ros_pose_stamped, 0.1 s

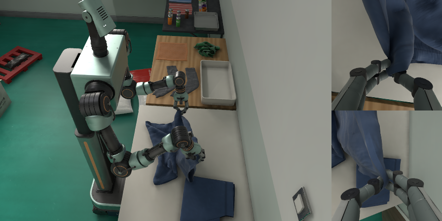R 519 -255 283, 42 15 -90, 91 1 42, 0, tips 0 -9 145, 12 2 147, -12 2 146. L 436 159 149, 12 -21 -97, -99 0 -12, 0, tips 0 11 146, 12 -1 147, -12 -3 146. Base. Camera 392 -906 1336, -4 67 -74, 100 7 1
right_pose: {position: {x: 0.5187, y: -0.2548, z: 0.2826}, orientation: {x: 0.674, y: 0.703, z: 0.203, w: 0.101}}
right_gripper: {position: 0.0000}
right_thumb: {thumb_x: 0.0000, thumb_y: -0.0093, thumb_z: 0.1446}
right_index: {index_x: 0.0115, index_y: 0.0018, index_z: 0.1472}
right_middle: {middle_x: -0.0115, middle_y: 0.0020, middle_z: 0.1459}
left_pose: {position: {x: 0.4365, y: 0.1589, z: 0.1492}, orientation: {x: 0.699, y: -0.705, z: 0.118, w: 0.033}}
left_gripper: {position: 0.0000}
left_thumb: {thumb_x: 0.0000, thumb_y: 0.0107, thumb_z: 0.1455}
left_index: {index_x: 0.0115, index_y: -0.0010, index_z: 0.1465}
left_middle: {middle_x: -0.0115, middle_y: -0.0028, middle_z: 0.1460}
base: {forward: 0.0000, left: 0.0000, turn_left: 0.000}

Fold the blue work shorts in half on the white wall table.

right_pose: {position: {x: 0.5286, y: -0.2517, z: 0.2776}, orientation: {x: 0.674, y: 0.701, z: 0.209, w: 0.101}}
right_thumb: {thumb_x: 0.0000, thumb_y: 0.0196, thumb_z: 0.1260}
right_index: {index_x: 0.0115, index_y: -0.0242, index_z: 0.1317}
right_middle: {middle_x: -0.0115, middle_y: -0.0201, middle_z: 0.1329}
left_pose: {position: {x: 0.4391, y: 0.1625, z: 0.1475}, orientation: {x: 0.702, y: -0.702, z: 0.118, w: 0.032}}
left_thumb: {thumb_x: 0.0000, thumb_y: -0.0207, thumb_z: 0.1261}
left_index: {index_x: 0.0115, index_y: 0.0229, index_z: 0.1321}
left_middle: {middle_x: -0.0115, middle_y: 0.0195, middle_z: 0.1328}
base: {forward: -0.0002, left: 0.0001, turn_left: 0.000}
